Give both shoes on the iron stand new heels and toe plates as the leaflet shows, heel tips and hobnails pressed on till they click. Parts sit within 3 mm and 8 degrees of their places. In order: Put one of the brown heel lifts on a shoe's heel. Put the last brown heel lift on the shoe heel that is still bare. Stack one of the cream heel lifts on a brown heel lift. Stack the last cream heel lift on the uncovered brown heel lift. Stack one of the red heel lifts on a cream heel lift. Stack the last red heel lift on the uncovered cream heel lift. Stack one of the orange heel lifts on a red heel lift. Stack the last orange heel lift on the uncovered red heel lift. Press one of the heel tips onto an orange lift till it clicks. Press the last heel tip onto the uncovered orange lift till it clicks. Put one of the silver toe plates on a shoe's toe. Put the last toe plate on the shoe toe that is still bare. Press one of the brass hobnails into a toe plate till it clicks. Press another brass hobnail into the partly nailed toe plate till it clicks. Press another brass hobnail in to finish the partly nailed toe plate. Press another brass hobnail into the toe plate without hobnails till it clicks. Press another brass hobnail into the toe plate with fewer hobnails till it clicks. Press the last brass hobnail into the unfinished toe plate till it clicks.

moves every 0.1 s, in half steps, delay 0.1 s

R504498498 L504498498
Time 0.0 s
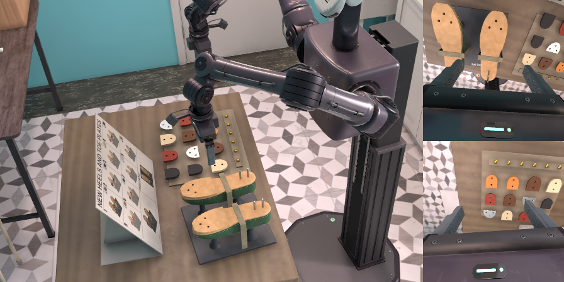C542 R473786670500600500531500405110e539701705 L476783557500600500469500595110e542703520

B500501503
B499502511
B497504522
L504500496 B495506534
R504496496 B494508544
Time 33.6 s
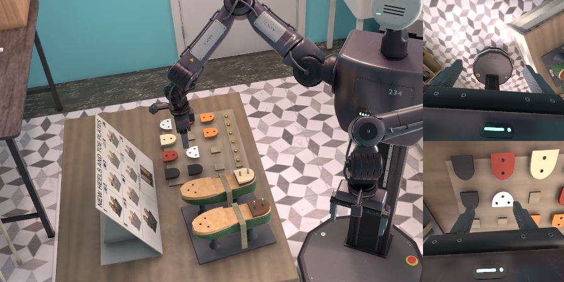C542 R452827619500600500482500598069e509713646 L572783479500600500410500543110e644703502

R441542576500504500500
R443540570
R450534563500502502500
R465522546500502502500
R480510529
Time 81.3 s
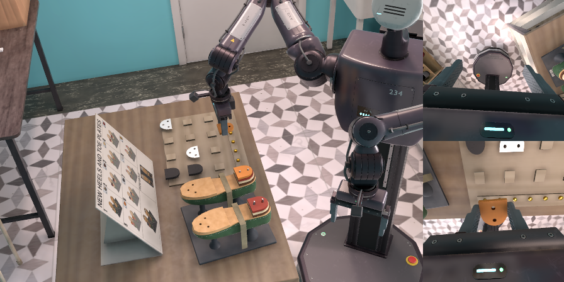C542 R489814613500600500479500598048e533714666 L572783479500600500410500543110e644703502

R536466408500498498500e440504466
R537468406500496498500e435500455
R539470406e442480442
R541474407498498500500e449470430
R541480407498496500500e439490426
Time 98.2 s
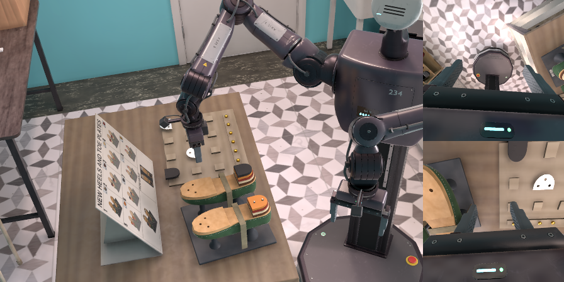C542 R464816588501600500481500598059e506713641 L572783479500600500410500543110e644703502

R436564532500504502500
R438566530500504502500
R442562526500504502500
R450552521500504502500
R467536514
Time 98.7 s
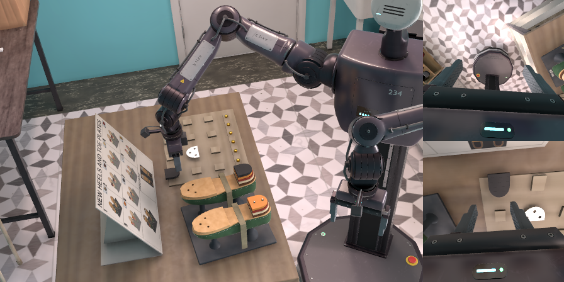C542 R446835597501600500484500599059e497725637 L572783479500600500410500543110e645703502

R481520509500502502500
R494506504
hold
hold
hold
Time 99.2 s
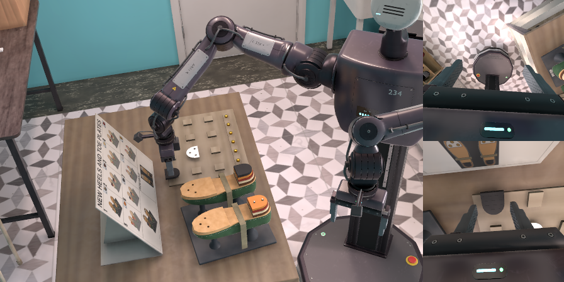C542 R440840599500600500486500599059e494732635 L572783479500600500410500543110e645703502

R502506500
R504514500
R506522500
R504524502500498500500
R504520502
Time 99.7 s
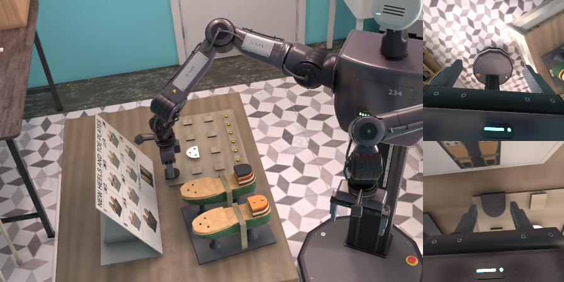C542 R440844598500600500486500599059e493734635 L572783479500600500410500543110e645703502

R506514502500500500500
R504506502
hold
hold
R504496502500500500475
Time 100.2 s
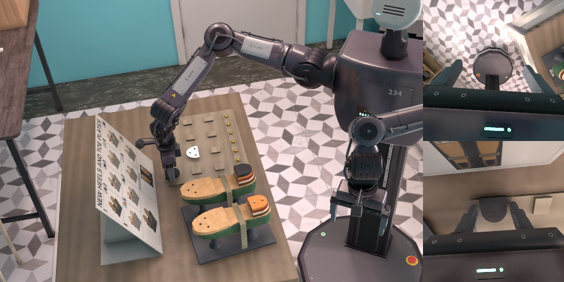C542 R440848599500600500485500599059e493737635 L572783479500600500410500543110e645703502

hold
hold
hold
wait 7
R506496500
hold
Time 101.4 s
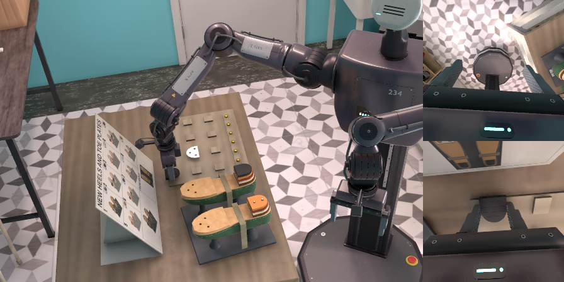C542 R440847599500600500485500599046e493737635 L572783479500600500410500543110e645703502

R504496502
hold
R504496502
R504484502
R506468500
R514446495
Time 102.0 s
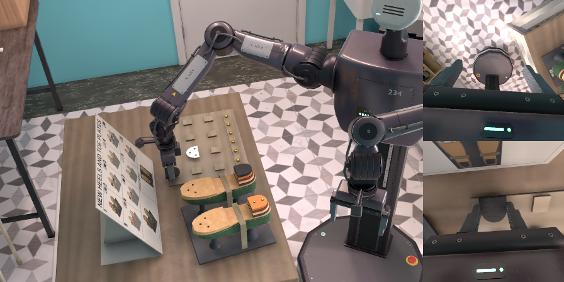C542 R440845598500600500485500599046e493736635 L572783479500600500410500543110e645703502

R527426490500498500500
R543414481500496500500
R560414472500496500500
R569418465500496500500
R573426461500496498500
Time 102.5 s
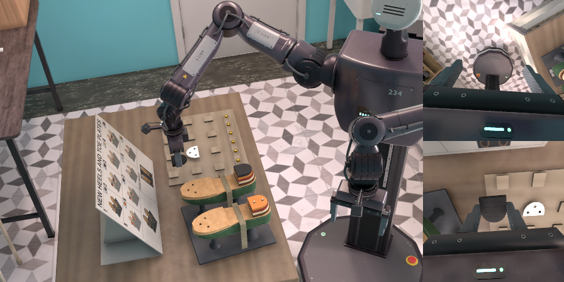C542 R451825593499600500483500598046e499721638 L572783479500600500410500543110e645703502

R575434455500496498500
R578438449
R582444446500496498500
R584452442
R586462438500496500500
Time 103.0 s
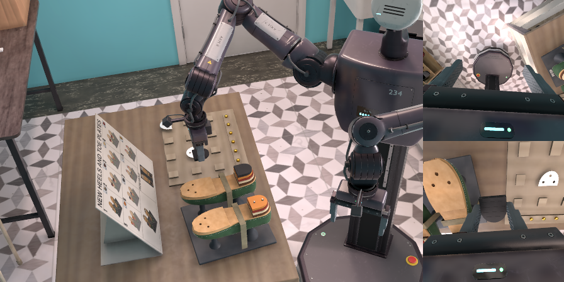C542 R471808579500600500479500598046e506712641 L572783479500600500410500543110e644703502

R585470436500496500500e494482470
R585478434498496498500e495472454
R587488430498496498500e488480445
R587500428498496500500
R585508430
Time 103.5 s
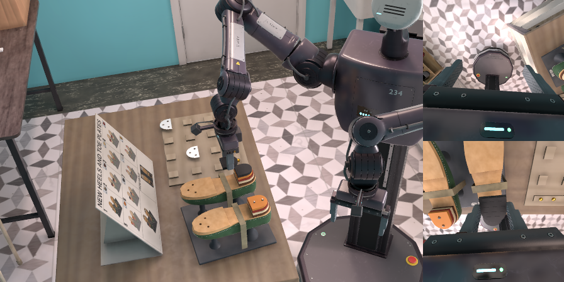C542 R494802560499600500476500597046e504708632 L572783479500600500410500543110e644703502

R579514433500496498500e483494423
R570518441
R553516458498498498500
R534510474
R517504489
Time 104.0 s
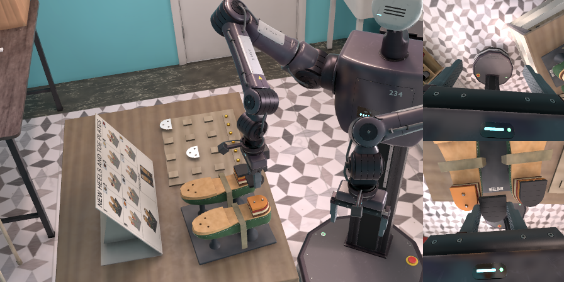C542 R512806545500600501473499596046e501705614 L572783479500600500410500543110e644704502

hold
hold
hold
hold
hold
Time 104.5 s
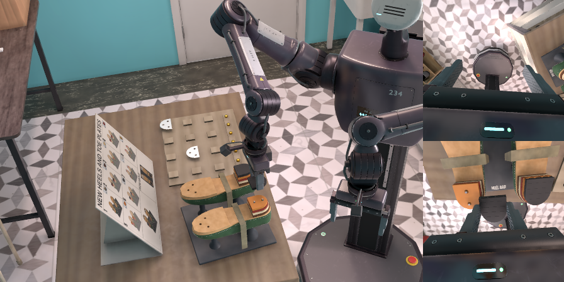C542 R513807544501600500473500596046e501705612 L572783479500600500410500543110e644703502

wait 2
R500498502
hold
R502498500
hold
R502500496
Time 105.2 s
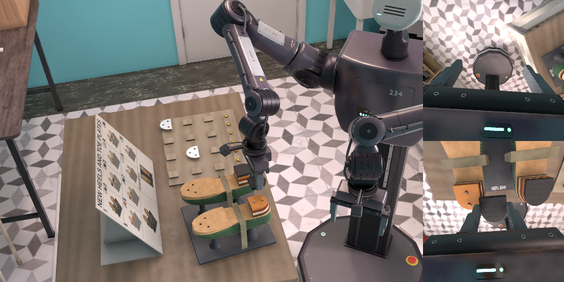C542 R512807544501600500473500596046e501705612 L572783479500600500410500543110e644703502

R503500486
R502502470
R501502452
R501504450e498506444
R501506462e491516457
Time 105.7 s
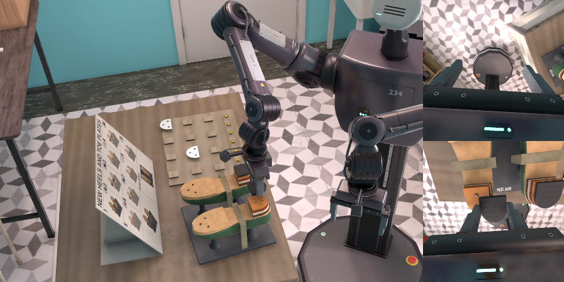C542 R512808537500600500473500596046e502704604 L572783479500600500410500543110e644703502

R500508478e492514471
R501510488e498508478
R504510494e499506482
R504510500
R502506502
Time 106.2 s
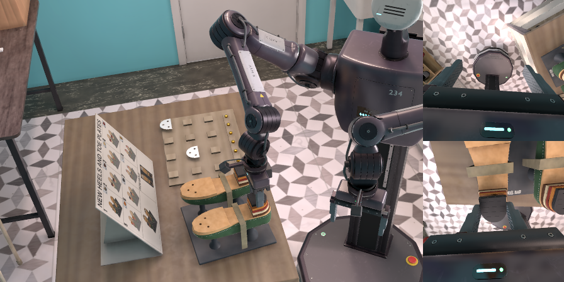C542 R512811531501600500473500596046e501706598 L572783480500600500410500543110e644703502

R502504502
hold
hold
hold
R504504500
R504512500e491516489
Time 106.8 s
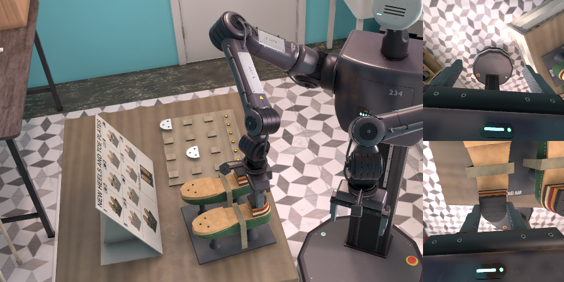C542 R512812531500600500473500596046e500707597 L572783479500600500410500543110e644703502

R502520502e487524489
R502526502500500500500e487524489
Re491518487
R502524502
hold
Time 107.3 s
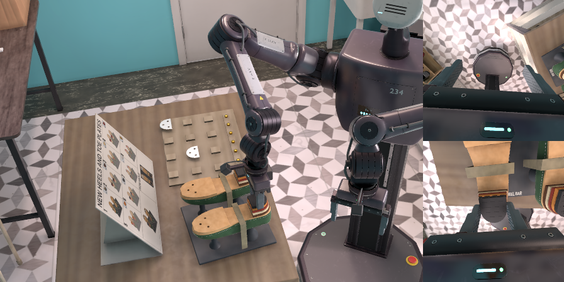C542 R512812531499600500473500596046e498710597 L573783480500600500410500543110e644703502

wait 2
R502516502
R502508502
R502500500
R502494500
R502492500
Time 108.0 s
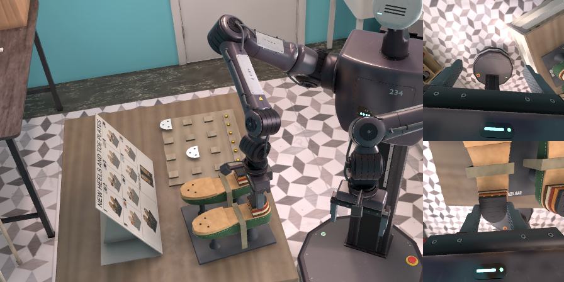C542 R512813531500600500473500596046e498710597 L572783479500600500410500543110e644703502

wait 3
R502494500
R502496500500500500510
R502498500
hold
hold
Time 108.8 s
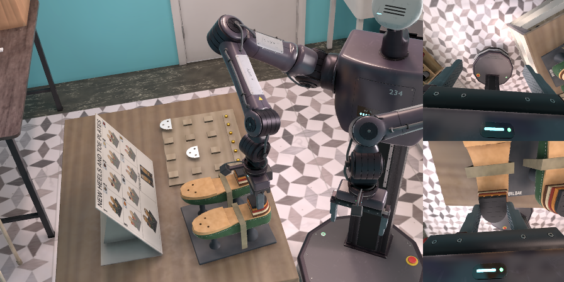C542 R512813531500600500473500596046e498710597 L572783479500600500410500543110e644703502

hold
R504498502
hold
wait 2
R502486502
R500470506500500500519
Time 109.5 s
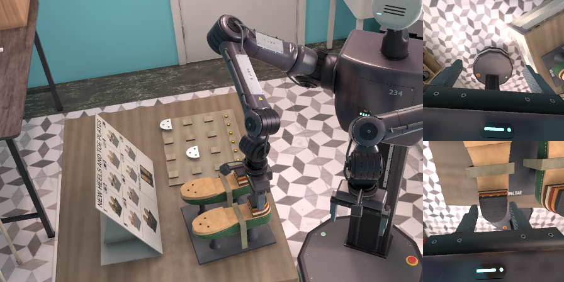C542 R512812531500600500473500596056e498710597 L572783479500600500410500543110e644703502

R488456527
R470450552500502502500
R457458575
R448474589500504500500e502512590
R444488592e518498587
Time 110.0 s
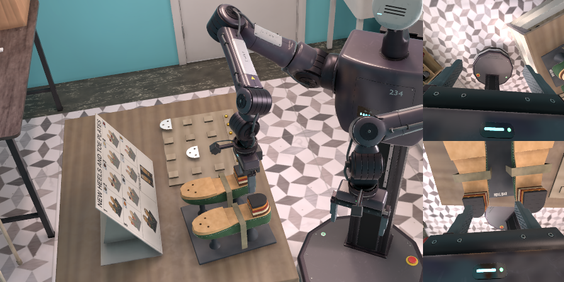C542 R504801543500600499474501597075e498710613 L572783479500600500410500543110e644703502

R443498594502504500500e531486580
R445506594e527498574
R445512594502504502500e523510568
R445522596e528506562
R447530597502504502500e533496550
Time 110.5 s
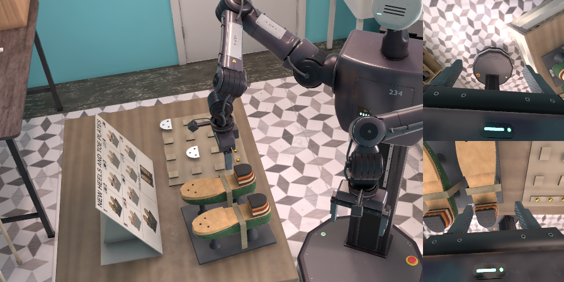C542 R488803568500600499478501597075e504711637 L572783479500600500410500543110e644703502

R452536593e532490536
R454542589500504502500
R456550587
R460556583502504500500
R464564582502504500500
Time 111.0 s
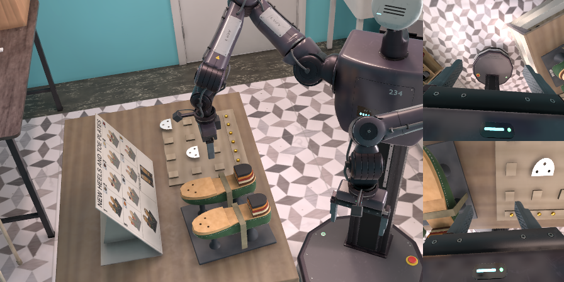C542 R475815593500600499481501598075e513710648 L572783479500600500410500543110e644703502

R467568578500504502500
R469568578
R471566578500502502500
R471560574500504500500
R473552566
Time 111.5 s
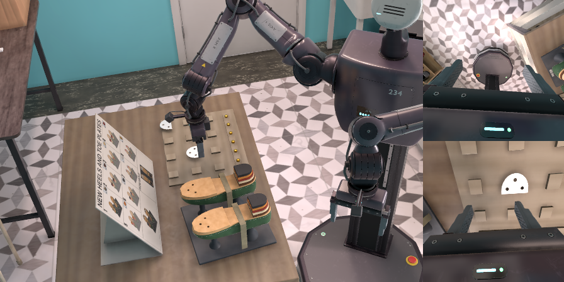C542 R465834615500600500484500599075e511713649 L572783479500600500410500543110e644703502

R481536549500502502500
R490520531
R497506514
hold
R502498500
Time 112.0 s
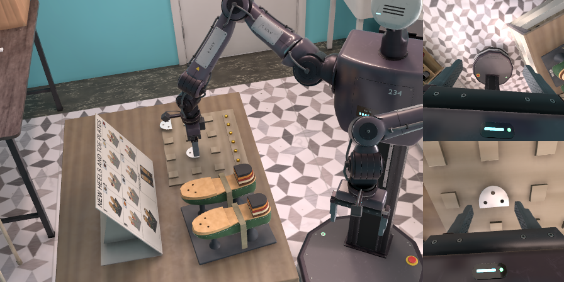C542 R461842624500600500485500599075e508717648 L572783479500600500410500543110e644704502

hold
hold
R502504502
R504512502
R504518502
R502522502
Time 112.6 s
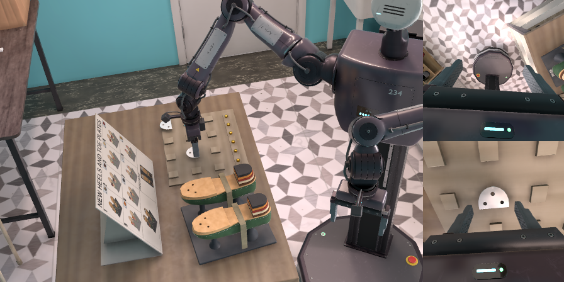C542 R461843625500600500485500599075e508718648 L572783479500600500410500543110e644704502

R502518500
R502514500
hold
hold
R504498500500500500475
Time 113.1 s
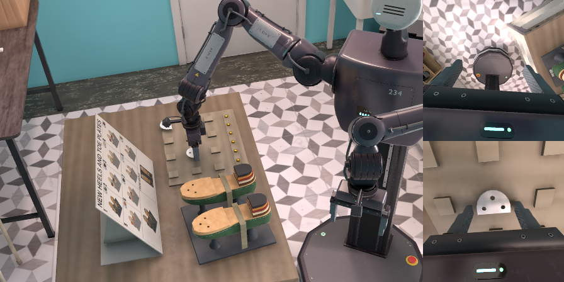C542 R461848625500600500485500599075e506720648 L572783479500600500410500543110e644704502

R504498500
hold
hold
hold
hold
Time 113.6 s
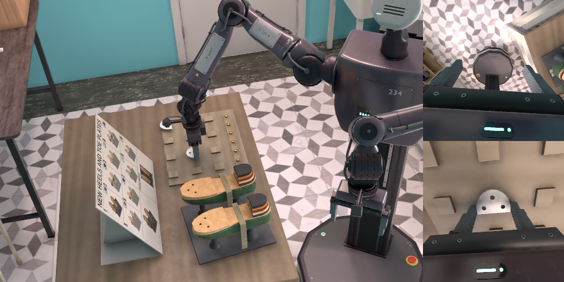C542 R461848624500600500485500599061e506720648 L572783479500600500410500543110e644703502

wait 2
R502484502
R502468498
R505448486500498500500
R510432469500496500500
R514424447500496500500
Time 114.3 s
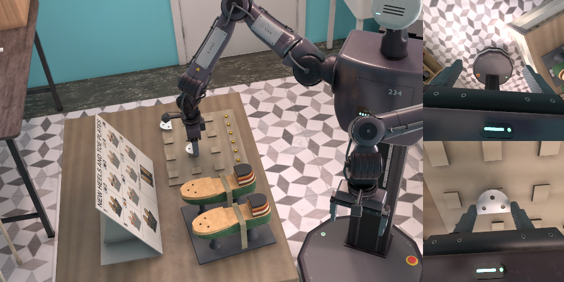C542 R461840622500600500484500599061e508717648 L572783479500600500410500543110e644704502

R517424429500496500500
R517428421500494500500
R518432417
R518438413500496498500
R518442409500496498500
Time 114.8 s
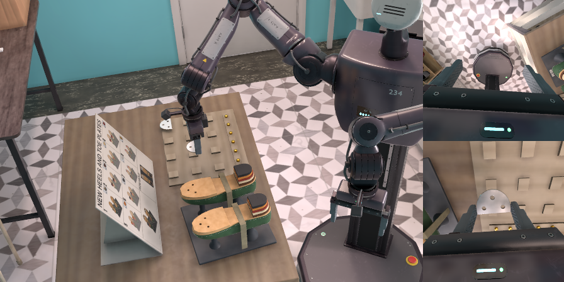C542 R465820602499600500480500598061e512710647 L572783479500600500410500543110e644704502

R519448405500496500500
R517456401500496500500
R517472399500494500500
R517490397
R517508403498496500500
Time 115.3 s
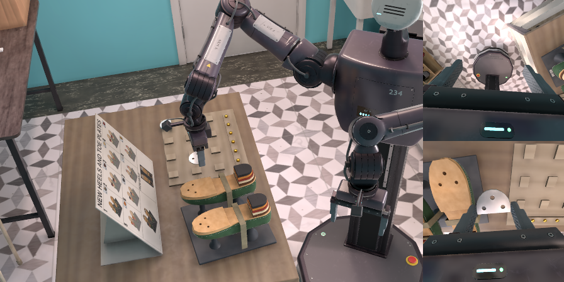C542 R469809574500600501475499597061e504713638 L572783479500600500410500543110e644703502

R516516413498496500500
R512514437
R511508463498498502500
R507502484
hold
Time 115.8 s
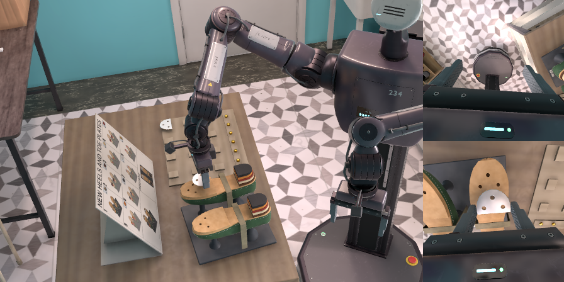C542 R472813556500600500473500596061e496717623 L572783479500600500410500543110e645703502

hold
hold
R494500498
R484504493
R477510490500498500500
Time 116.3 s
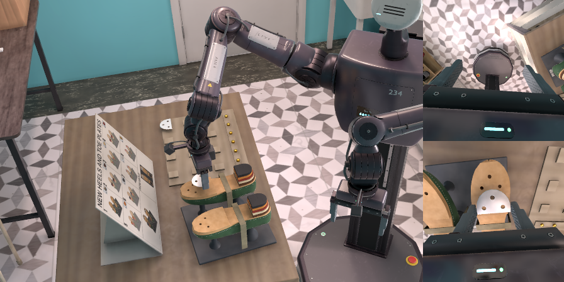C542 R471813556500600500473500596061e496717622 L572783479500600500410500543110e644703502

R473514490
R476514492
R486514495
R496512500
R502508502
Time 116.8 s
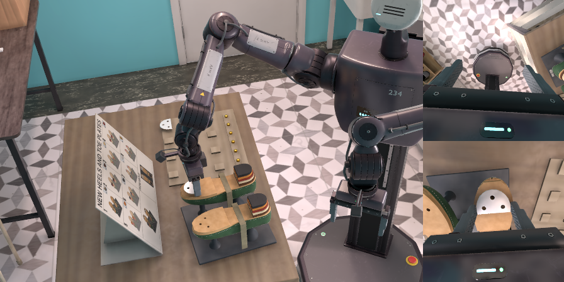C542 R464818553500600500472500596061e494717616 L572783479500600500410500543110e644703502

hold
R502500502
hold
hold
R504498502
R506500502500500500511
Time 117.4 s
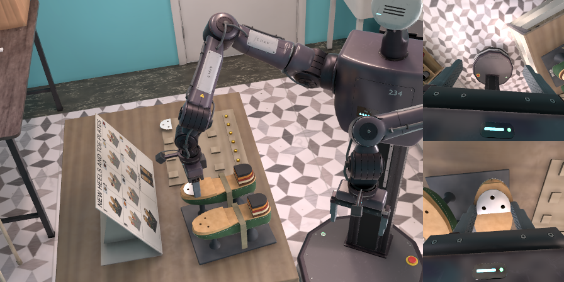C542 R464819553500600500472500596061e494718616 L572783479500600500410500543110e645703502

hold
R504500502
hold
hold
hold
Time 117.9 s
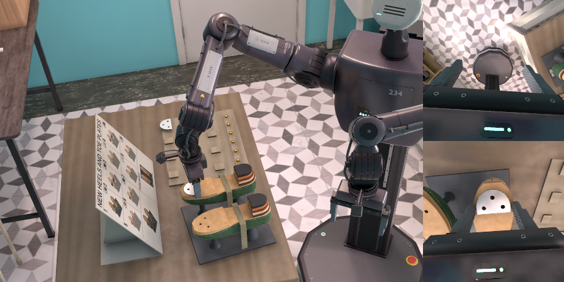C542 R465819553500600500472500596072e494718616 L572783479500600500410500543110e644703502

hold
hold
R502486504
R501474508500500500503
R496460526500502500500
R490452551
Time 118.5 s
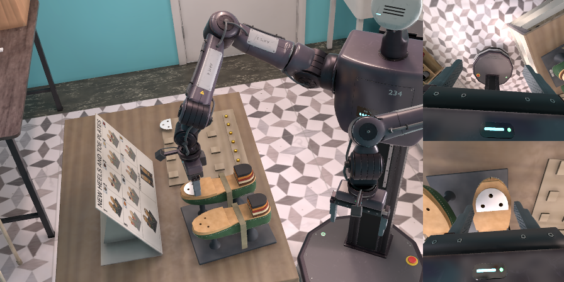C542 R464816554500600500472500596072e494717617 L572783479500600500410500543110e644703502

R483462577500502500500
R479480595500504500500
R477498601
R477506601500502500500
R475512599502502500500
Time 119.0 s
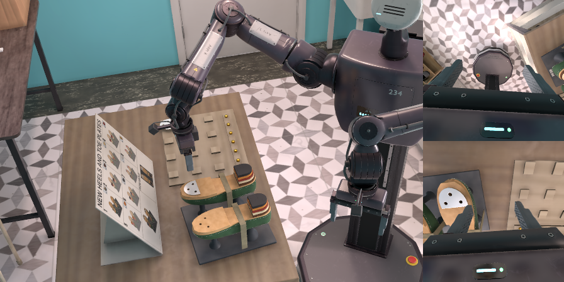C542 R458810577500600499475501597075e499718634 L572783480500600500410500543110e644703502

R477518599502504500500
R477522599
R477526597500504502500
R475530597
R475534595
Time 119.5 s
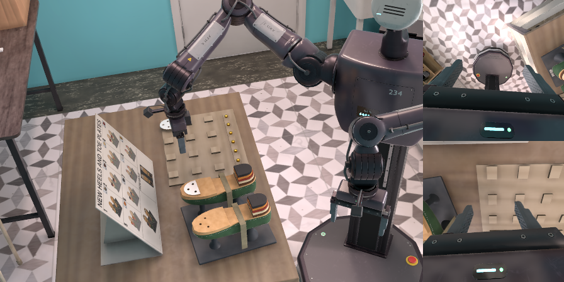C542 R451817604500600499478501598075e507715644 L572783479500600500410500543110e645703502

R478536593502504500500
R478538591
R478540591500504502500
R478540593
R478538593500502500500
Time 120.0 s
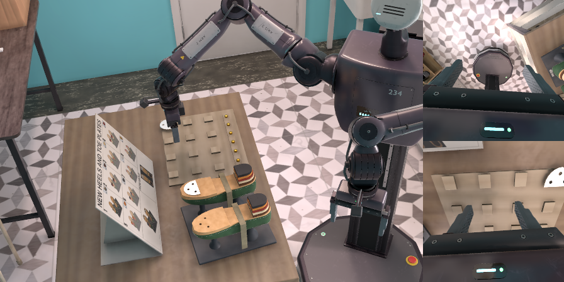C542 R444828630500600500481500598075e507716647 L572783479500600500410500543110e644704502

R476538593500504500500
R476536591
R476532591502502502500
R478528587502504502500
R483522575
